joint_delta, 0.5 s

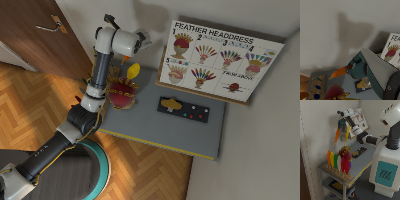R joints 62 36 63 22 -90 31, 600 -543 455, 17 29 -94, 73 -68 -8, 0, tips 15 38 124, 17 51 125, 7 45 63, -10 43 56, -22 42 51. Torso joints 449. Base. Camera 140 -614 1171, 28 0 -96, 3 -100 1

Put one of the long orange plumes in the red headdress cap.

R610645325711483218500t501511496i502489495m500499501r500500501l501499501 B500500500
